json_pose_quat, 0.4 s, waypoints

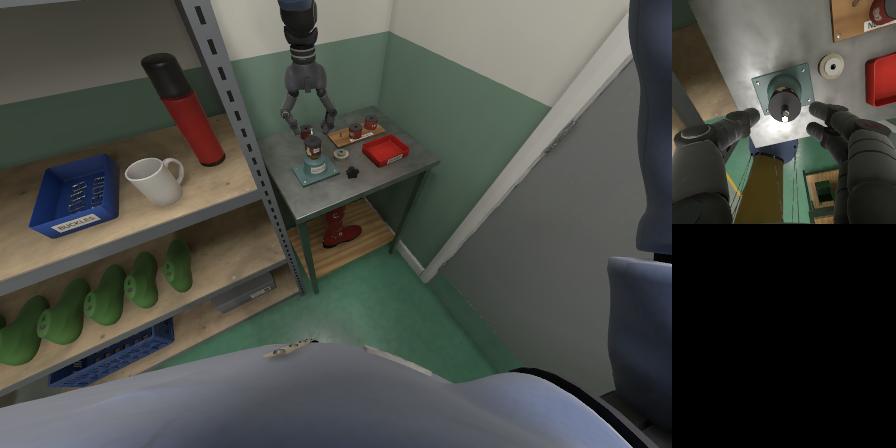R 757 171 1003, 0 0 -100, 30 -95 0, 64, tips 0 -44 177, 15 42 178, -15 43 178. Base. Camera 128 8 1396, 57 8 -82, 13 -99 0
{"arm": {"position": [0.757, 0.171, 1.003], "rotation": [0.002, 0.988, 0.153, -0.003], "gripper": 0.064, "thumb": [0.000, -0.044, 0.177], "index": [0.015, 0.042, 0.178], "middle": [-0.015, 0.043, 0.178]}, "base": [0.000, 0.000, 0.000]}

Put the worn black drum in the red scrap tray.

{"arm": {"position": [0.757, 0.171, 0.953], "rotation": [0.002, 0.988, 0.152, -0.002], "gripper": 0.051, "thumb": [0.000, -0.036, 0.177], "index": [0.015, 0.035, 0.178], "middle": [-0.015, 0.036, 0.178]}}
